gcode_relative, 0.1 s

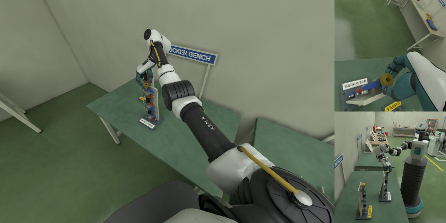R 654 -186 340, -1 0 -100, 22 98 0, 23, tips 16 27 124, 24 67 125, 6 65 124, -10 43 56, -22 42 51. Base. Head -26 44. Camera 87 -40 702, 62 -32 -72, -44 -90 2

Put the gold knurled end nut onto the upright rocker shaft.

G91 G1 X0.1 Y-0.2 Z-1.6 A0.0 B0.0 C0.0 S8.8
